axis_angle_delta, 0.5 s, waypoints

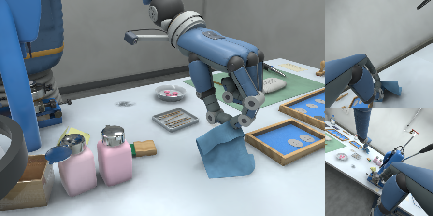R 416 -11 254, 0 0 -100, 100 0 0, 154, tips 26 -17 196, 37 167 199, 7 168 200, -22 168 194. L 1016 308 84, 41 6 -91, -90 -12 -41, 0, tips 30 -63 175, 33 -88 178, 11 -72 101, -19 -69 90. Camera 1313 -66 346, -74 50 -44, 55 84 3

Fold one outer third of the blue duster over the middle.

right position: 0.0 0.0 0.0
left position: -5.0 -0.3 -4.0; rotation: -0.14 0.99 0.01 16.7; gripper: 0.0; thumb: 0.1 -0.8 -0.4; index: 0.2 0.7 -0.4; middle: 0.0 0.0 0.0; ring: 0.0 0.0 0.0
